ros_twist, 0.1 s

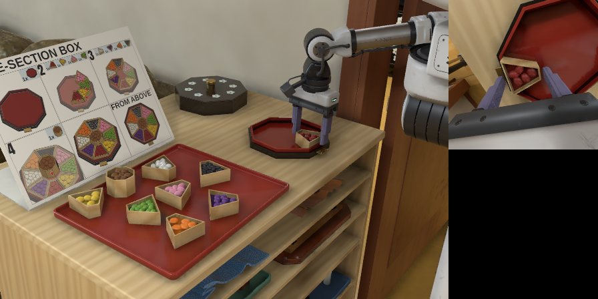R 587 -143 38, 1 1 -100, 100 -3 1, 72. Base. Camera -80 922 630, 59 -66 -46, -74 -67 1

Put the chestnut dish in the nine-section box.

twist: {linear: {x: 0.004, y: 0.006, z: 0.055}, angular: {x: 0.00, y: 0.00, z: 0.00}}
gripper: {position: 0.072}
cmd_vel: {linear: {x: 0.000, y: 0.000}, angular: {z: 0.00}}
